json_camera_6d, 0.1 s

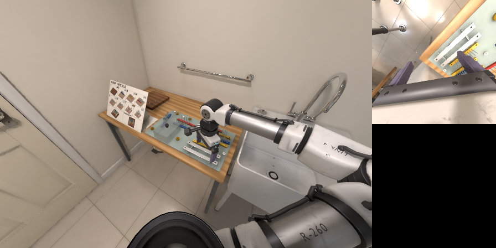R 89 118 577, 0 75 67, -41 -61 68, 110. Base. Camera 1418, 0 -75 -66
{"arm": {"position": [0.089, 0.118, 0.577], "rotation": [-0.912, 0.271, -0.309, -0.411, -0.609, 0.679], "gripper": 0.110}, "base": [0.000, 0.000, 0.000]}

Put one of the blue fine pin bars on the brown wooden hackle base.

{"arm": {"position": [0.089, 0.119, 0.577], "rotation": [-0.912, 0.272, -0.309, -0.411, -0.608, 0.679], "gripper": 0.110}, "base": [0.019, 0.032, -0.037]}
